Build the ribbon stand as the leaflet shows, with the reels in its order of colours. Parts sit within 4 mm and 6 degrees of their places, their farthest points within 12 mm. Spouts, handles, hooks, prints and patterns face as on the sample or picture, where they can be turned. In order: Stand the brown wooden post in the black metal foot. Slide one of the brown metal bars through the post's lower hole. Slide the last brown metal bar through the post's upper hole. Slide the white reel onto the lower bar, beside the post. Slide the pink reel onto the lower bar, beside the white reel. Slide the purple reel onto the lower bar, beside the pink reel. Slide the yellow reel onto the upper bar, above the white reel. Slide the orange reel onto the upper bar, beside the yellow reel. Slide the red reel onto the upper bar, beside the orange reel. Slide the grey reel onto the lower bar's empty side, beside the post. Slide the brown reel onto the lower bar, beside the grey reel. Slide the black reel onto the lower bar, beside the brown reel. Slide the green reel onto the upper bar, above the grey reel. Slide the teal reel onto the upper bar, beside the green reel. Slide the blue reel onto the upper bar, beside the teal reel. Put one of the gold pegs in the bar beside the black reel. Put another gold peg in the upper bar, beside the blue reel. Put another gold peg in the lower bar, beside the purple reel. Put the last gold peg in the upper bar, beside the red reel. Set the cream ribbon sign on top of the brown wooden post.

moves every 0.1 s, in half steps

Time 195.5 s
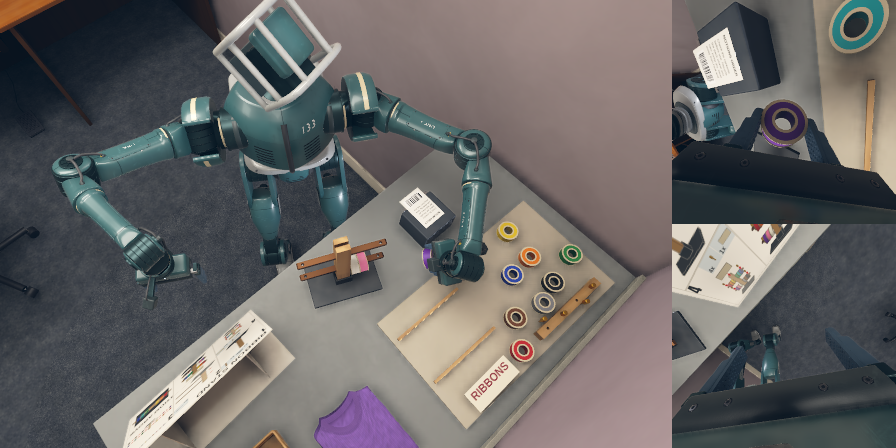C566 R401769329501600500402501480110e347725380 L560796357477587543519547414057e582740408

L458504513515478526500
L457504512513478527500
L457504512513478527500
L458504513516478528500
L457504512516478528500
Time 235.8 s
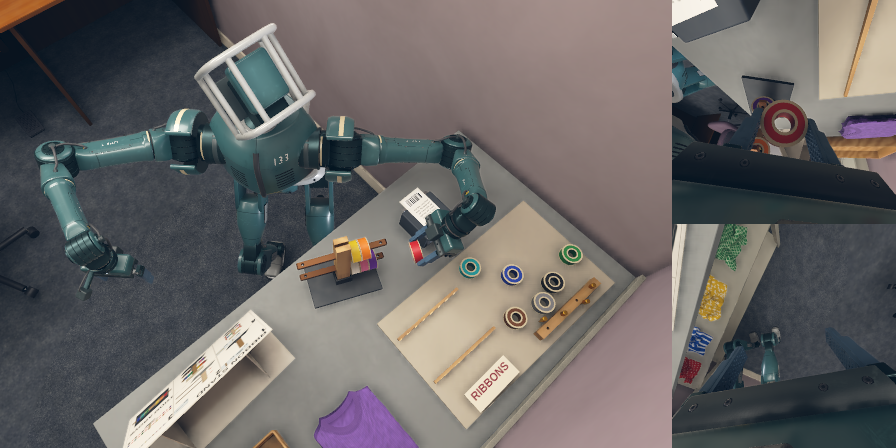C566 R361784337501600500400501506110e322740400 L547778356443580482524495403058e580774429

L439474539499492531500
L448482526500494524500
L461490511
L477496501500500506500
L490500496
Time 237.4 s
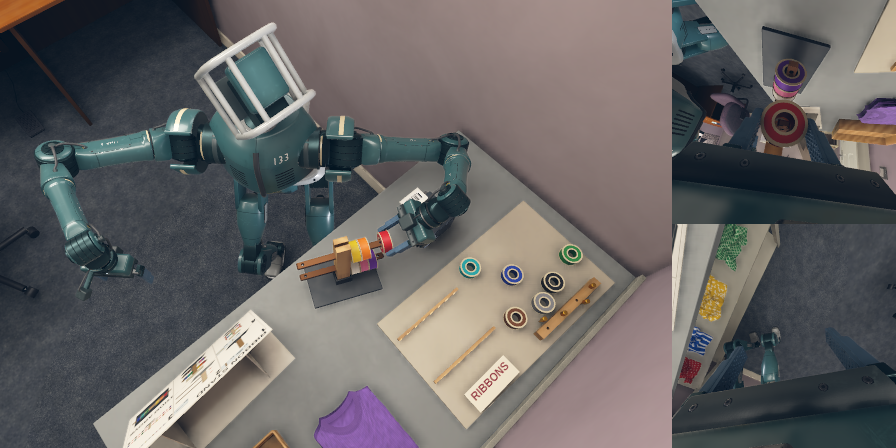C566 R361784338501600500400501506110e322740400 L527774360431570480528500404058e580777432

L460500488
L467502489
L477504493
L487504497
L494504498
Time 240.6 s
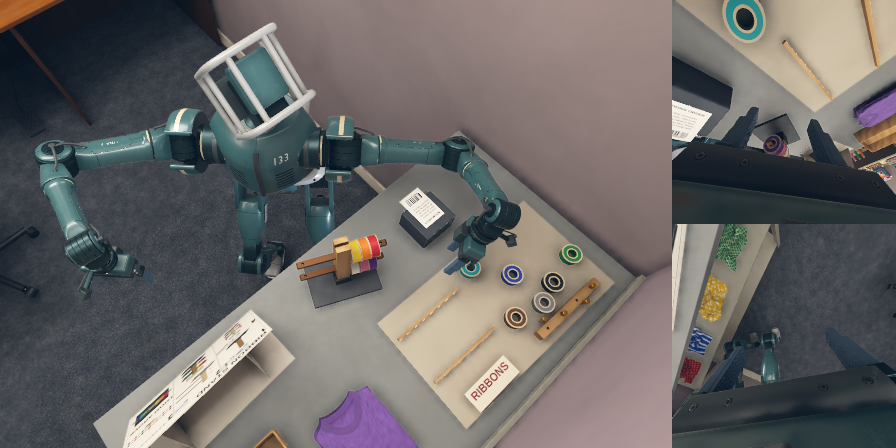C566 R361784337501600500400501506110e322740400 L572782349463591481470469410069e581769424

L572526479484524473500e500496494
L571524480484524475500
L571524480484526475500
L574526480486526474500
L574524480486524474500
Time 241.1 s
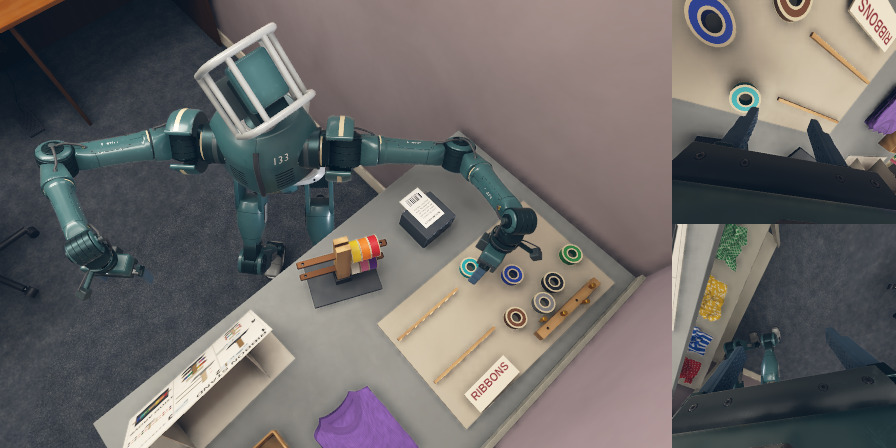C566 R361784337501600500400501506110e322740400 L592789344480594474443467425069e581768423

L571524480483524474500
L572524479483524474500
L572524479484524475500
L571522477486524474500
L570522479486524474500
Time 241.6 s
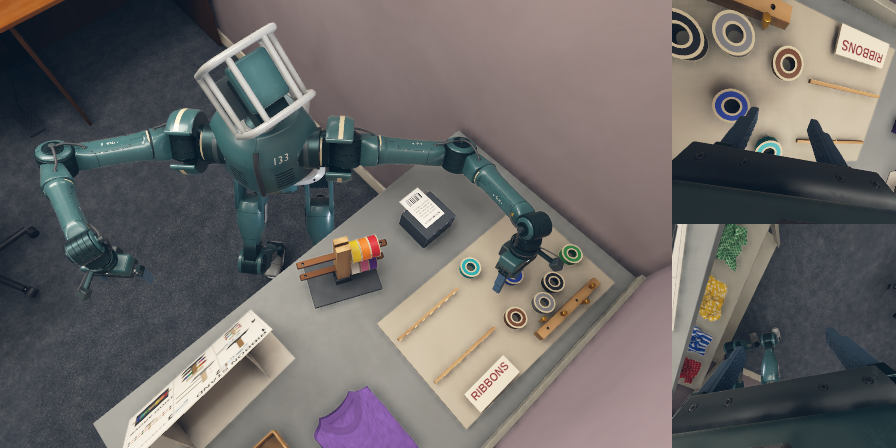C566 R361784337501600500400501506110e322740400 L612795338495593463421474445069e581767422

L571522480484526475500
L572522479483526474500
L571524477483524474500
L569522476484524475500
L568520477484524475500
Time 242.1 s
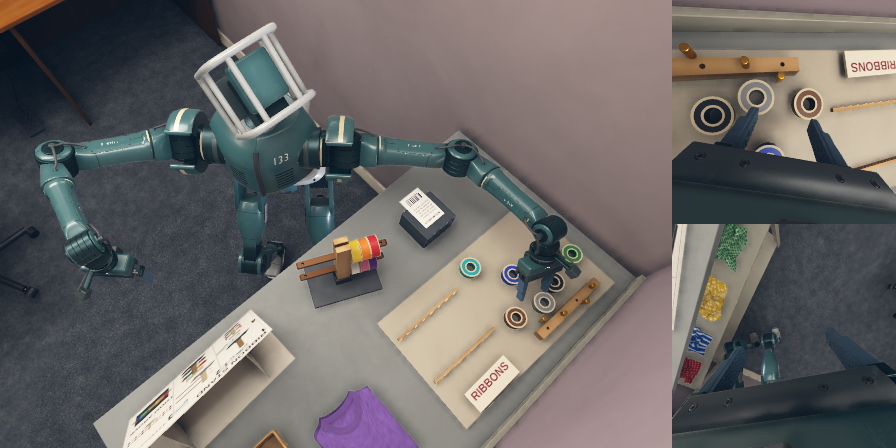C566 R361784338501600500400501506110e322740400 L631802332506586449406487468069e581765418

L565520478486524477500
L554518484488520481500
L538510488491512486500
L519504493495506490500
L507502495
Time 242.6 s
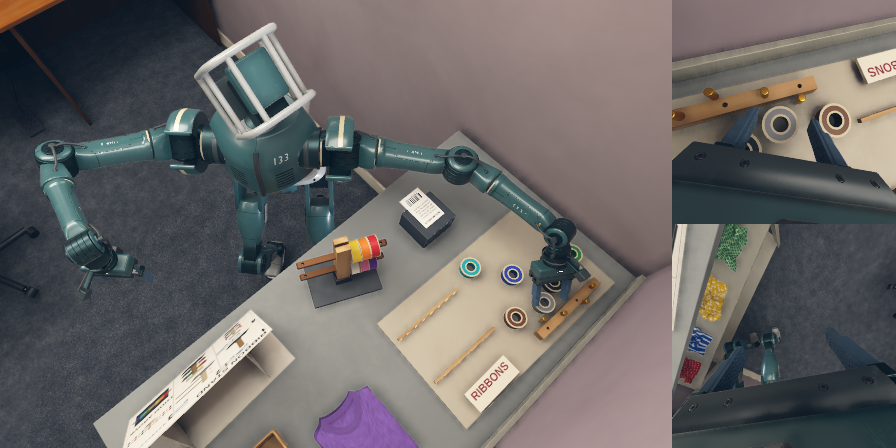C566 R361784337501600500400501506110e322740400 L642805328510580441402499481069e580762410

hold
L500500500
hold
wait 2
L500510500
L500522500
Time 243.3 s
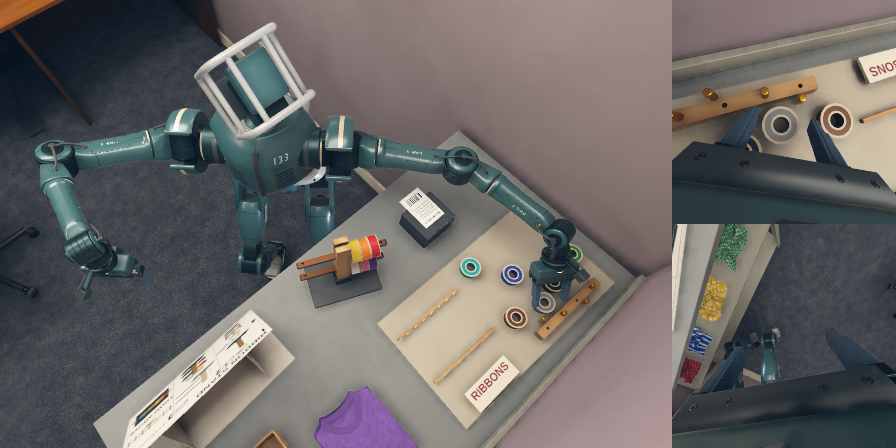C566 R361784338501600500400501506110e322740400 L642806328510580441402499481069e580762410

L500530500
L500532500
L500532500
L500528500
L501518499
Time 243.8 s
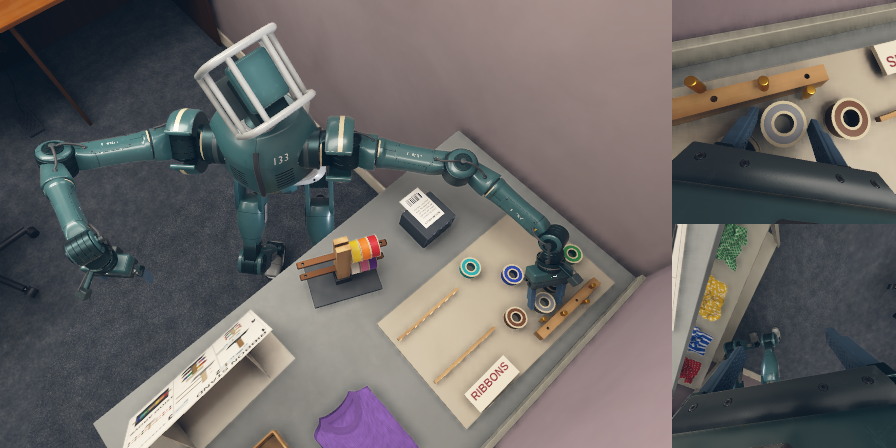C566 R361784337501600500400501506110e322740400 L642814328510580441402499481069e580763409

L500510500
L501506501
L501502501
hold
L499500499500502500482
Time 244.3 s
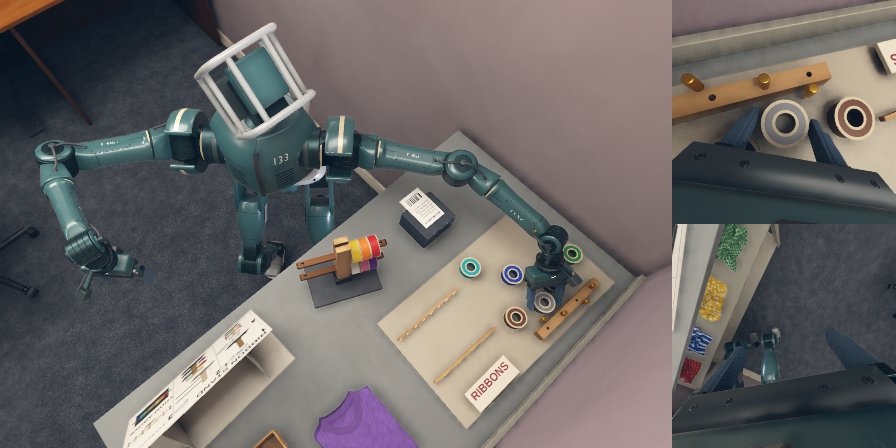C566 R361784337501600500400501506110e322740400 L642815328510580441402499481069e580763409

L500500500
L500500500500500500500
hold
hold
hold
L500488500
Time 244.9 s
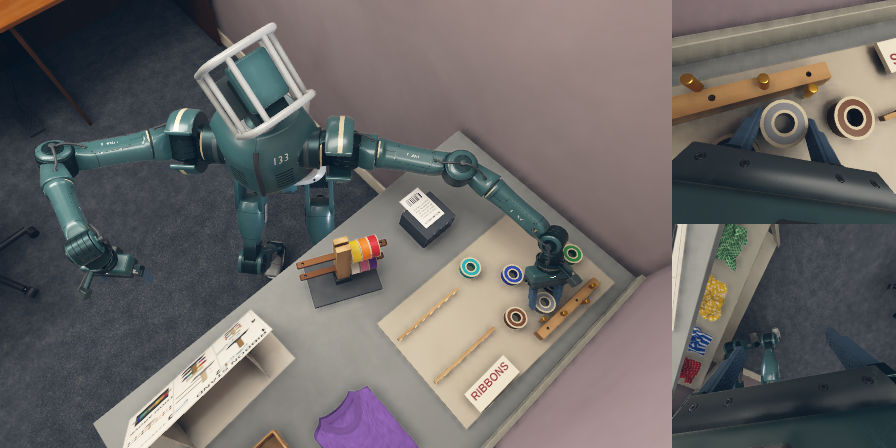C566 R361784337501600500400501506110e322740400 L642815328510580441402499481058e579763409

L499474499
L491454498497502500500
L483440495493504499500
L459434485487508497500
L436432473480512496500
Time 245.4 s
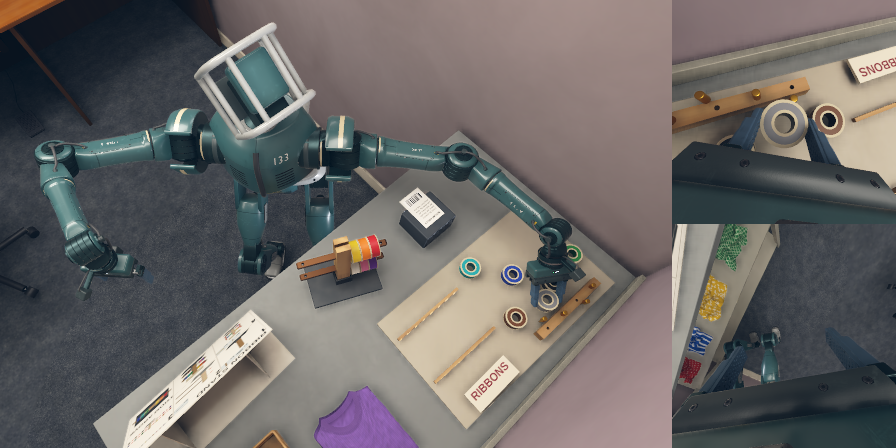C566 R361784338501600500400501506110e322740400 L638803327509577437401499485058e581764415

L420432467474514493500
L414432467473516492500
L412432467470518492500e498526541
L411432464471518493500e496522531
L411432464471516493500e497518521
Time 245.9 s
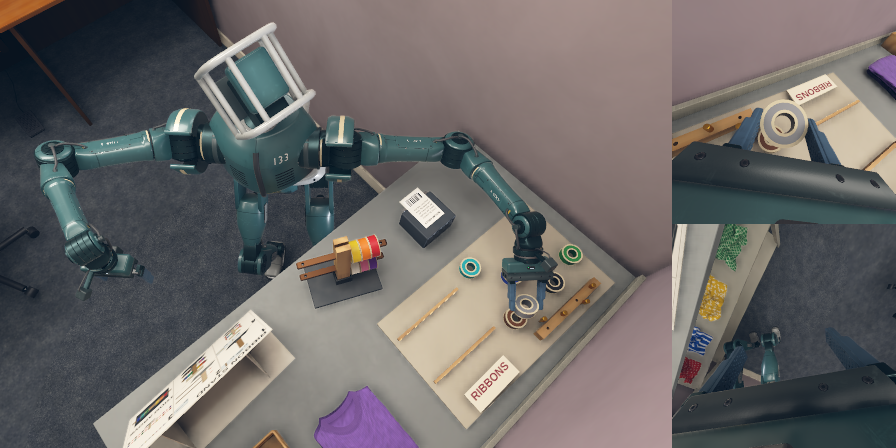C566 R361784338501600500400501506110e322740400 L615784318504558418400505498058e581770428

L412432467471516493500
L412434470473516492500
L412434470474516493500
L410436471477516493500
L408438474480514496500
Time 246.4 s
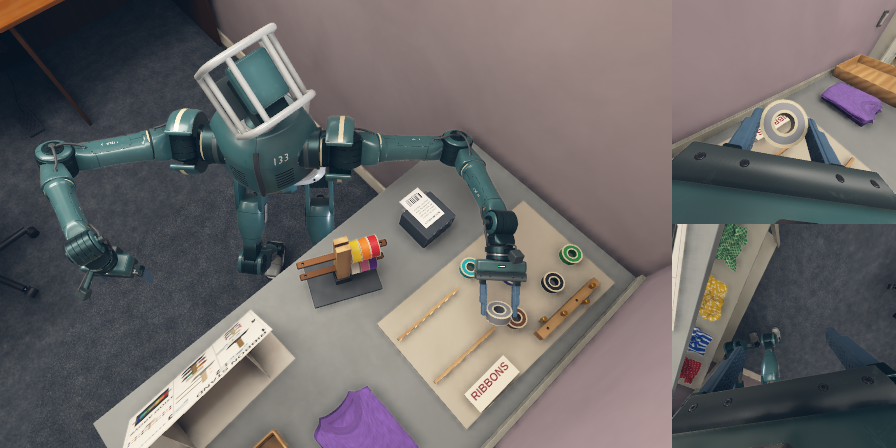C566 R361784337501600500400501506110e322740400 L591766310495536407401513510058e581771430

L407442479484512497500
L405444480487510497500
L405446483490508496500
L404446485493506499500
L403448486494506500500
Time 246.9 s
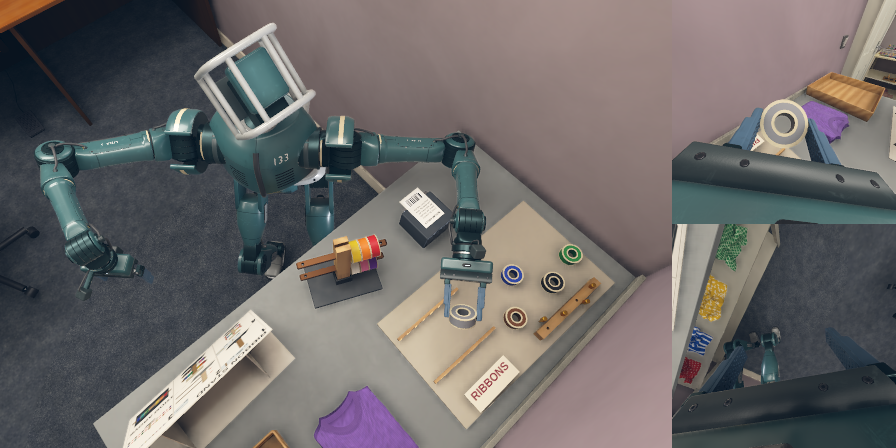C566 R361784337501600500400501506110e322740400 L565750305488526404403517517058e581767425

L403450489496506499500
L403454489496506499500
L404458490499504499500
L403470495503504497500
L404482500508502494500e487458448
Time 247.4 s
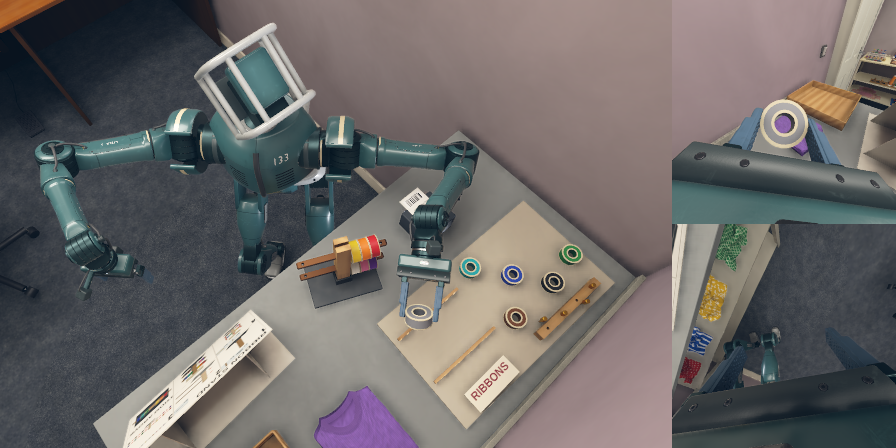C566 R361784337501600500400501506110e322740400 L538739302484525404404519521058e580760412

L404494506514500491500e485454447
L406506510519498490500e481448446
L407524514523496489500
L406534518529496486500
L407542524532496485500
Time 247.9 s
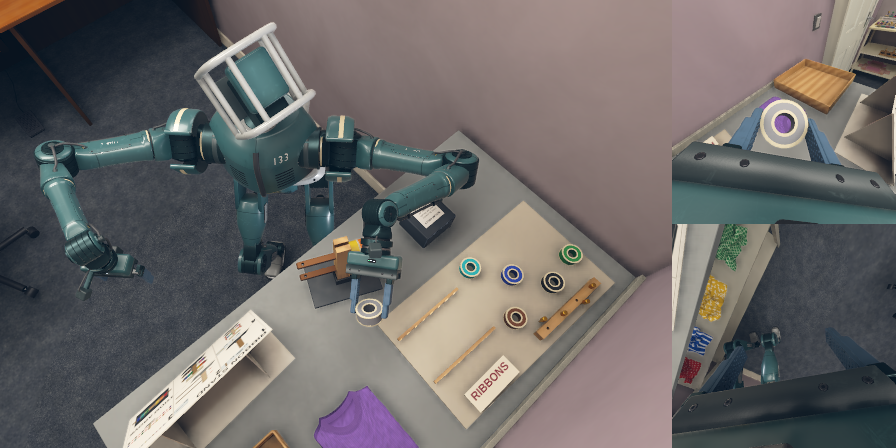C566 R361784338501600500400501506110e322740400 L512743305490544411406525523058e574746396

L411544525533494484500
L418546526533496481500e439438436
L426546526531496480500e436442443
L436542527529498480500e436454449
L446542527528498477500e436462454
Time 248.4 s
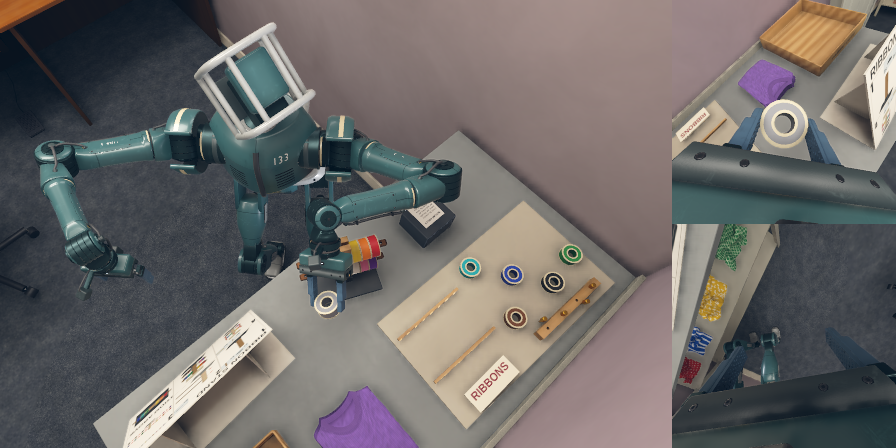C566 R361784338501600500400501506110e322740400 L491755313504569428410535528058e557730379

L458542527527500476500e439468460
L466540526527502476500
L475538526525502474500
L479538527524502473500
L480538528525504472500
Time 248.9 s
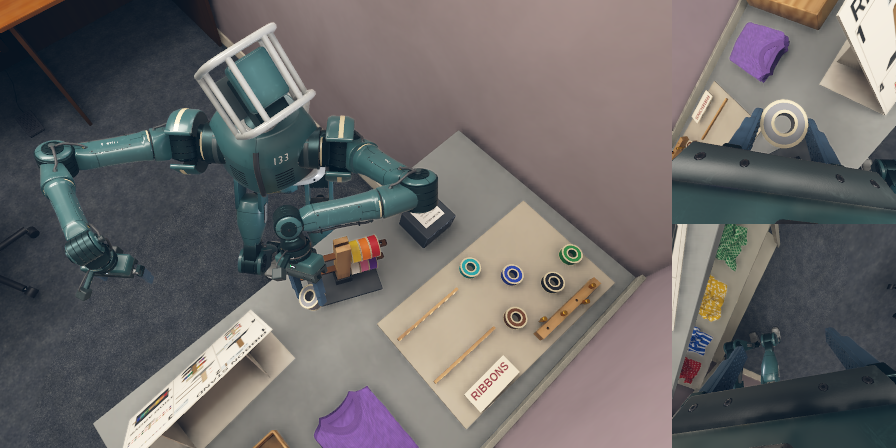C566 R361784337501600500400501506110e322740400 L482766320522581446421547539058e542724370

L482538527525504472500
L482538527525502472500e442486478
L482536527524502473500e437472490
L482534527524504473500e430464497
L483534525524504473500e429474496
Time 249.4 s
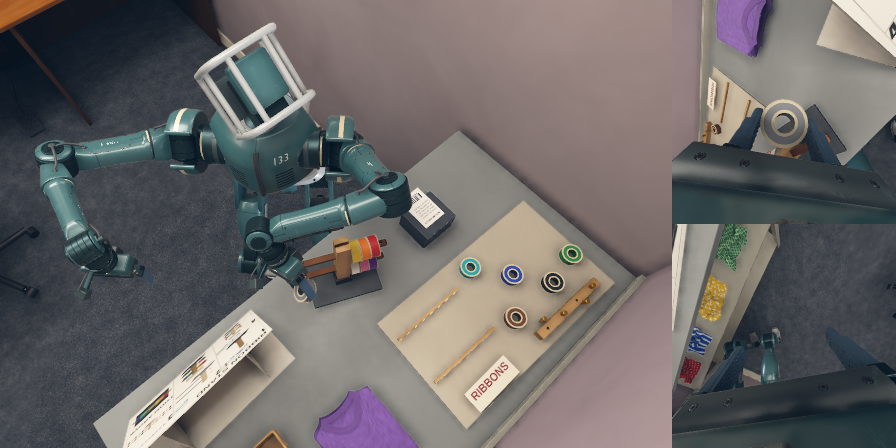C566 R361784337501600500400501506110e322740400 L477776327543583465436556554058e525718365

L483534525524502473500e425480495
L482534527525502472500e426492490
L482532527525504472500e427500489
L482534527524504473500e423502493
L482532527524504473500e424510492
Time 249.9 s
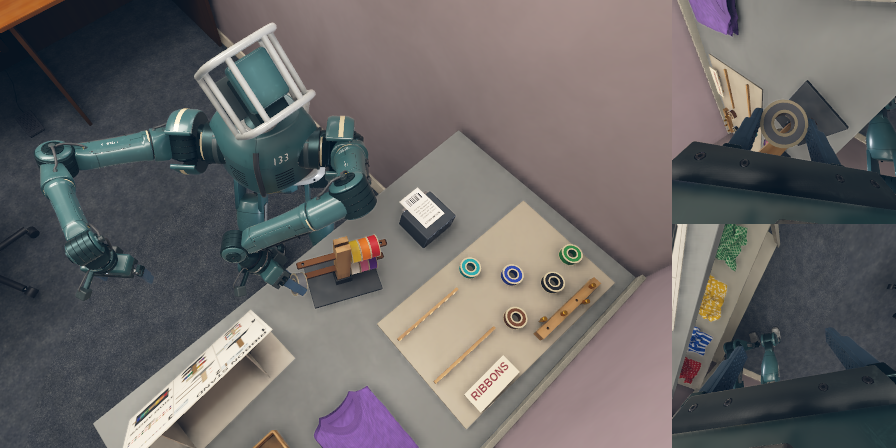C566 R361784337501600500400501506110e322740400 L473785334564575482453556568058e504716363

L482532527524504473500e423514493
L482532524524502473500e422518498
L482532524524502473500e429528493
L484530521523502475500
L490528515519502479500
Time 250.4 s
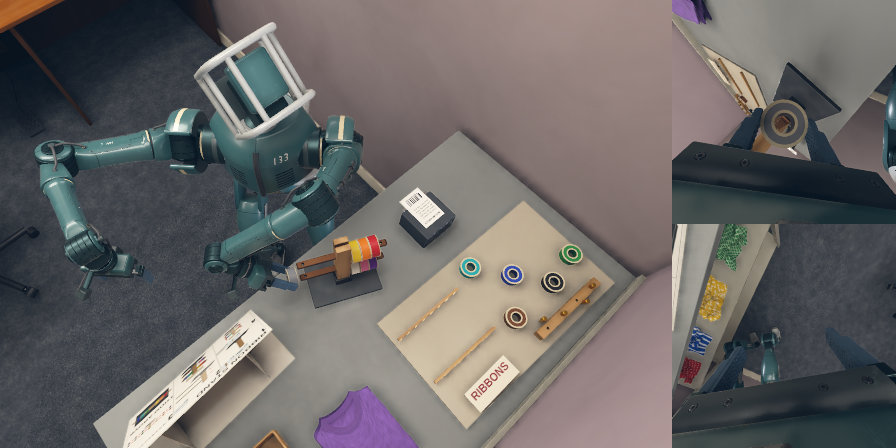C566 R361783337501600500400501506110e322740400 L468794341581559496469549582058e485723361

L497522503511502488500
L505514494
L507506493
L503502497
hold
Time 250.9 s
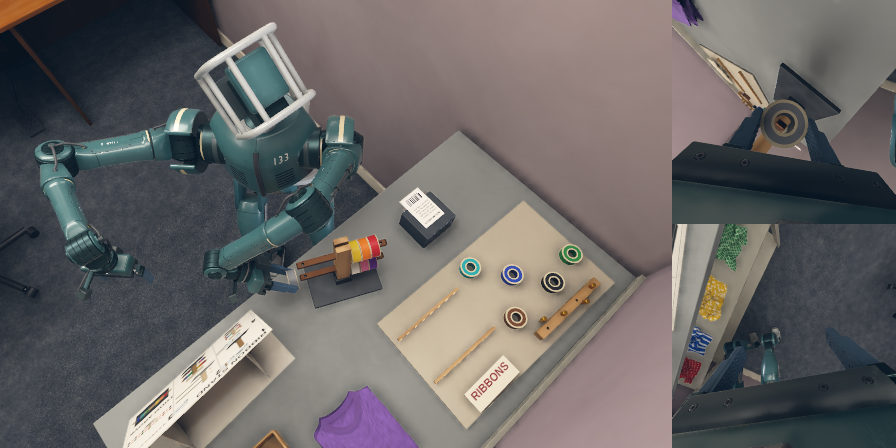C566 R361784338501600500400501506110e322740400 L468797341584555498472546584058e482727359

hold
L500500500
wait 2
L507500501
L516500503497500497500
L522500506490500496500
L526498507484500494500
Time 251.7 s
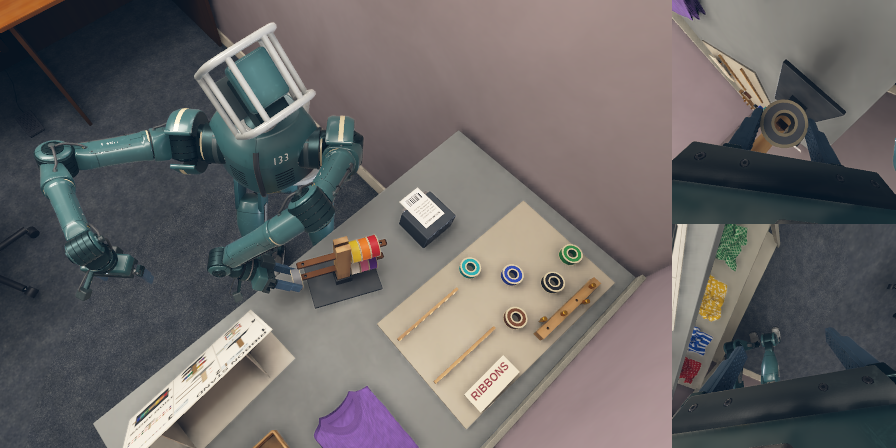C566 R361784337501600500400501506110e322740400 L472797342585553495473551582058e484726359

L529498507477500493500
L530500508470500492500
L532500509468498491500
L532500509470498489500
L539500510477498493500
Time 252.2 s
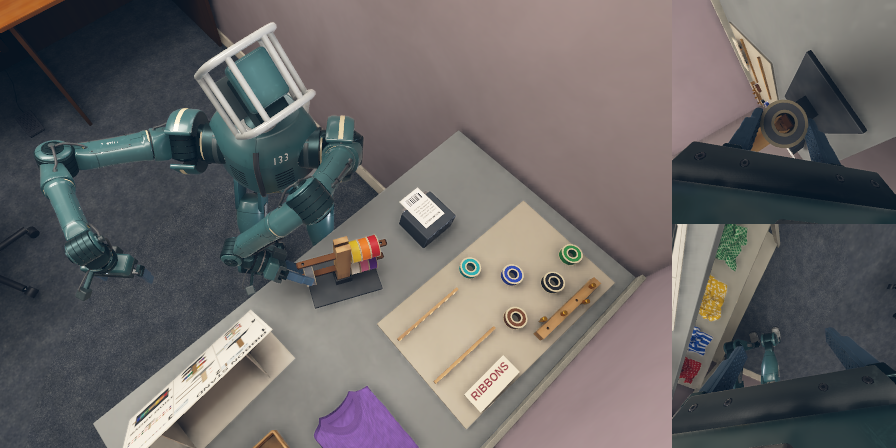C566 R361784337501600500400501506110e322740400 L480797344589542483478573564058e483721362

L545500513486500495500
L549500514491500498500e519482509
L548502516494500498500
L539504513496500499500
L529504510
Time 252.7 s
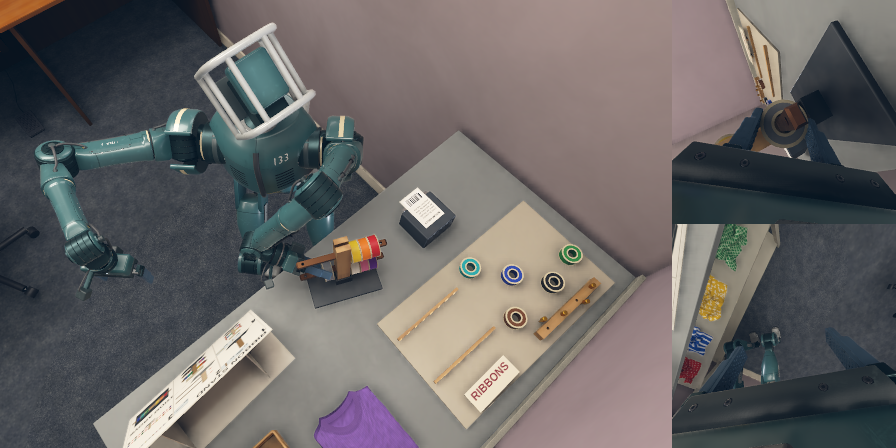C566 R361784337501600500400501506110e322740400 L492798348590539480480578559058e488718364

L517504505
L509504502
hold
hold
L500500500
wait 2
L500500500499500499511
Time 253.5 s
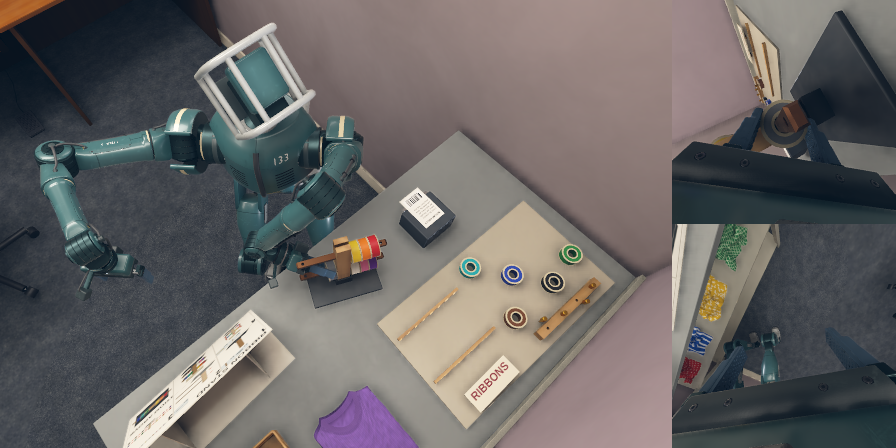C566 R361784337501600500400501506110e322740400 L494799348590539480480578559058e489717364

hold
L500500500500500500500
hold
L497500500
L493496502
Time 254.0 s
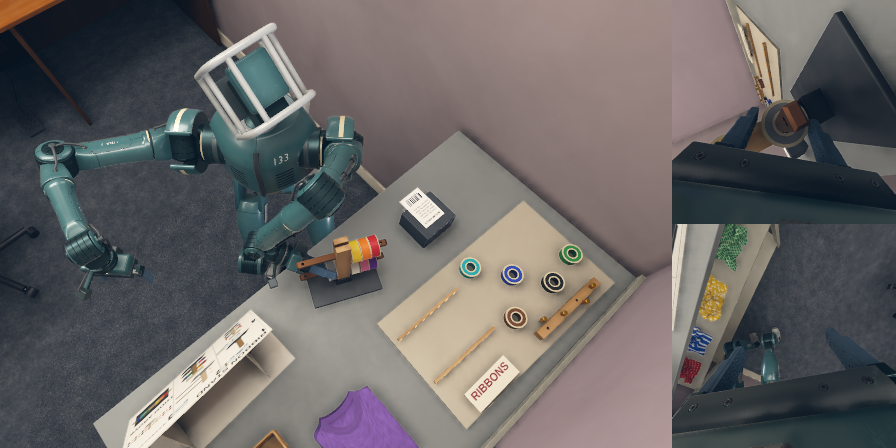C566 R361784337501600500400501506110e322740400 L494798348590539480480578559069e489717364

L485492505
L476488506
L468486506
L464484508
L465486509
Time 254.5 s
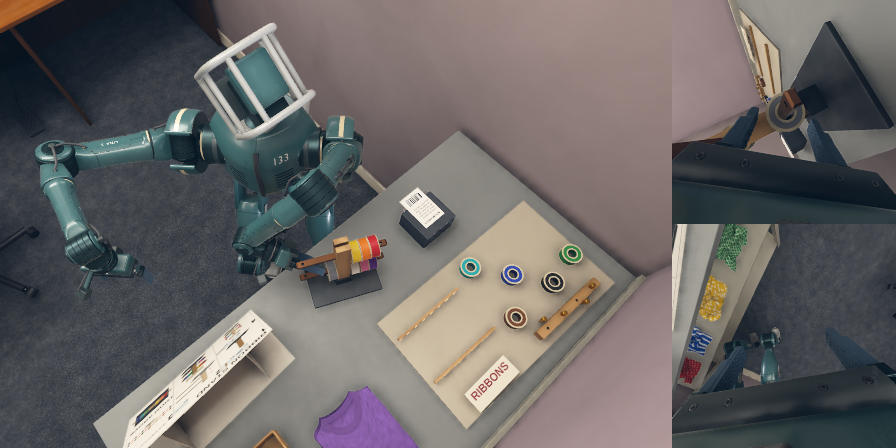C566 R361784337501600500400501506110e322740400 L486795350590539480480578559069e485717365

L472488507
L482492505
L493496502
hold
hold
B499500500
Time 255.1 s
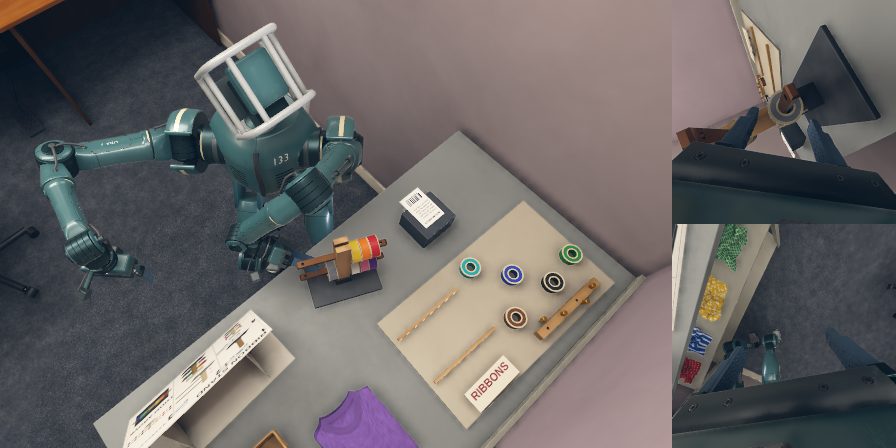C566 R361784337501600500400501506110e322740400 L483793351590538480480578559069e483717366

B492499500
B479498500
B465497501
L500498506500500500500 B453497501
B444496500
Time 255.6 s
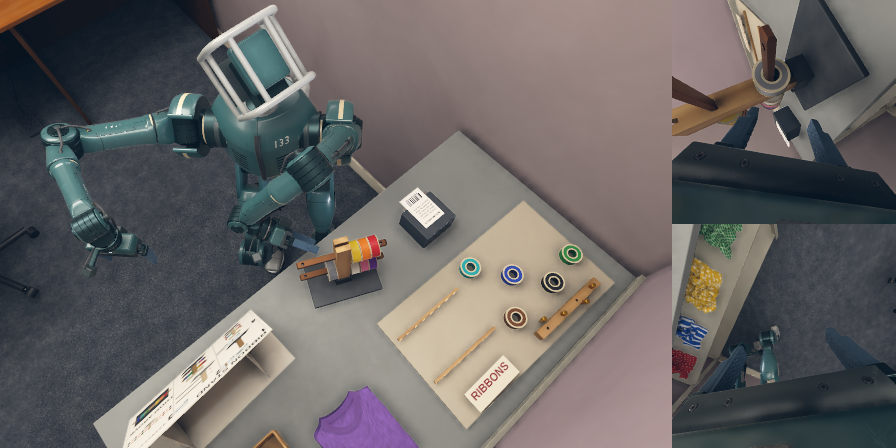C566 R361784354501600500400501505110e322740413 L483794368590539480480578559069e483717380

B441495500
B443495501
B449496501
B458497500
B470497500
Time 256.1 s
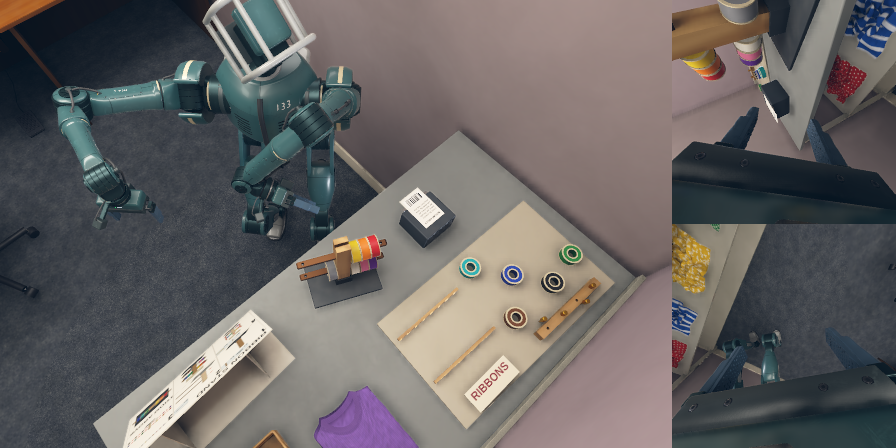C566 R360783382501600500400501505110e321740443 L482793396590539480480578559069e482717409

B485498500
hold
hold
hold
hold
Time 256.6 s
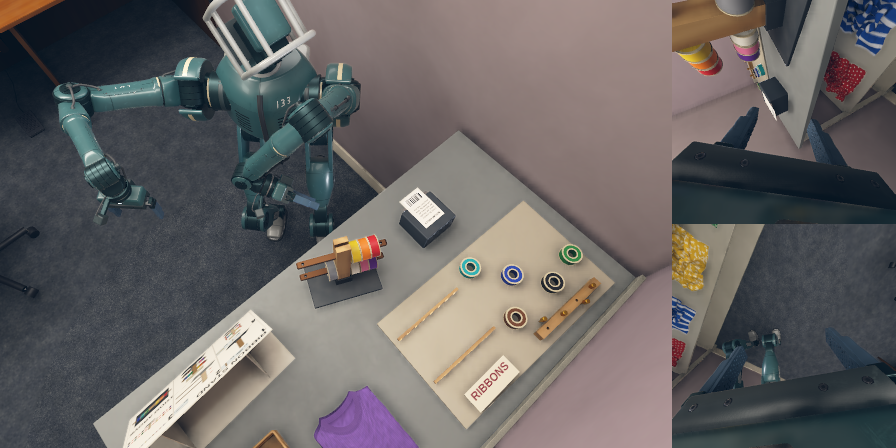C566 R360784384501600500400501505110e321740446 L482793398590539480480578559069e482717413

hold
hold
L507494495499500501500
L516484491495498503500
L533468484491498508500
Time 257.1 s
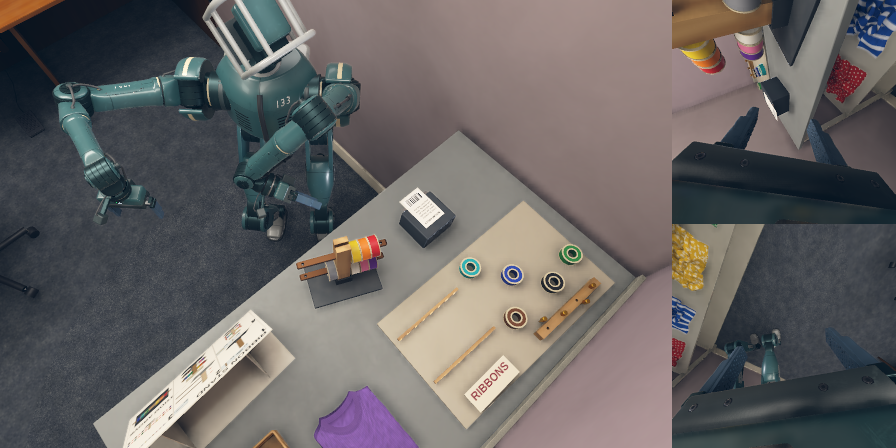C566 R360784384501600500400501505110e321740446 L485791396590540480478579557069e484715414

L547456475485496511500
L559444467481494512500
L567434464480494514500
L570430463478494515500
L570432461478494515500
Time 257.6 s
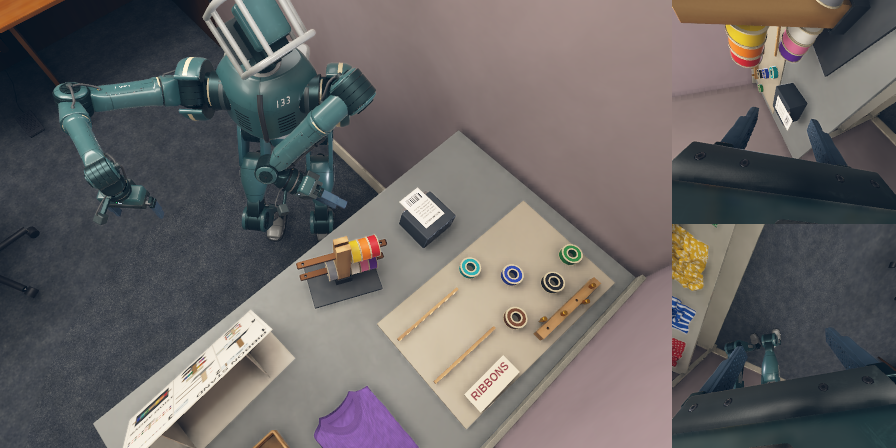C566 R360784384501600500400501505110e321740446 L502775387585548476464584540069e507703423

L570434461478496515500
L570434461478494515500
L570442461480494514500e584502540
L571454459478494515500e591520525
L575472457477494514500e597540511
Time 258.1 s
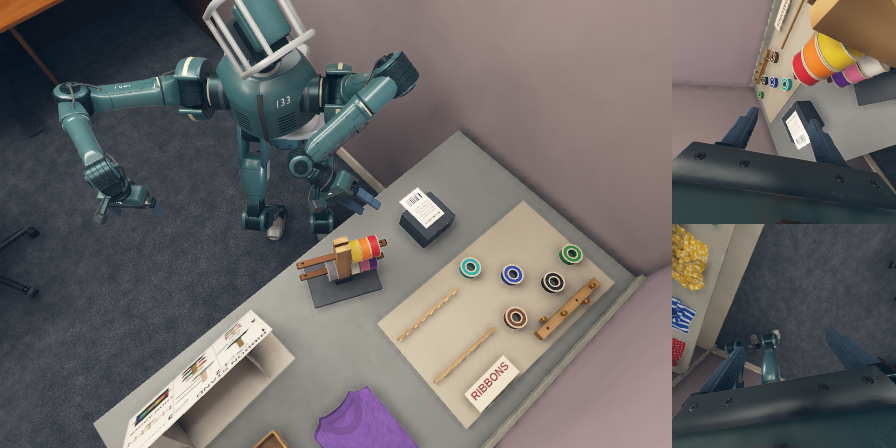C566 R360783384501600500400501505110e321740446 L521760376578555470449583520069e532702434

L577486456475494516500e595554507
L577504456475494516500e588562506
L578516454475492516500e582570504
L580530456476492518500e580580504
L581540454476494518500e573584509
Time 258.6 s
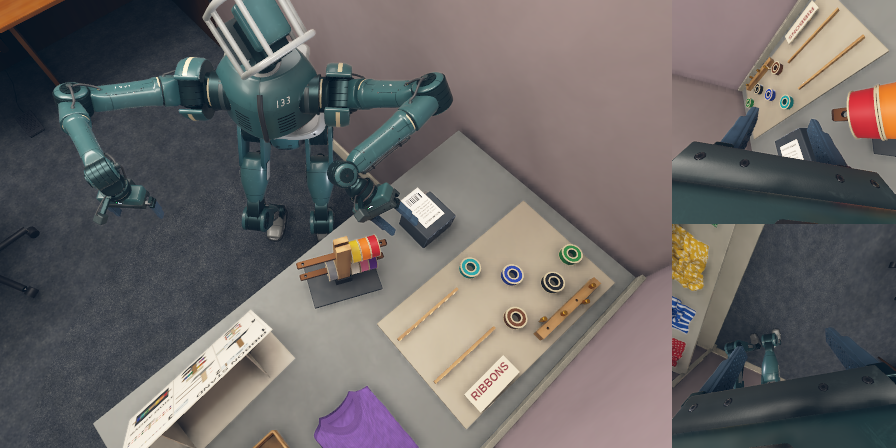C566 R360784384501600500400501505110e321740446 L543763364571560462435576497069e556720435

L582544453474494517500e564586512
L581544451474494517500e556588512
L582546453474494517500e546580517
L582546453474492517500e537570519
L581544454473492519500e527554521
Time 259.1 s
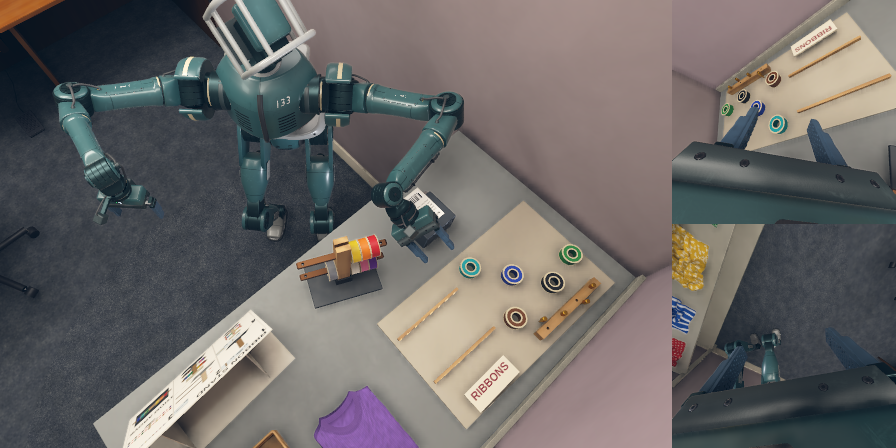C566 R360784384501600500400501505110e321740446 L565776351564561453424560475069e570742439

L581542451473494519500
L579542450474494517500
L578542452474494517500
L579542453473494519500
L581542451474494520500
